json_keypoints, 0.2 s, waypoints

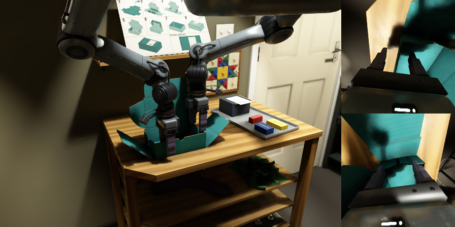R 411 -85 879, 0 -1 -100, -100 2 0, 75. L 346 78 844, -1 0 -100, 100 -1 -1, 60. Base. Camera -427 384 1308, 86 -36 -37, -40 -92 -3
{"right": {"points": [410.9, -83.8, 999.3, 457.8, -85.7, 879.2, 363.2, -83.4, 879.5]}, "left": {"points": [347.6, 78.6, 964.4, 386.1, 77.8, 843.9, 306.5, 78.7, 844.8]}, "base": [0.0, 0.0, 0.000]}

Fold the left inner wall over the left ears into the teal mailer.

{"right": {"points": [408.8, -83.6, 994.9, 456.0, -85.4, 874.9, 361.6, -83.3, 874.9]}, "left": {"points": [340.9, 89.0, 1000.1, 384.1, 82.1, 881.5, 304.5, 82.2, 879.2]}, "base": [0.0, 0.2, 0.000]}
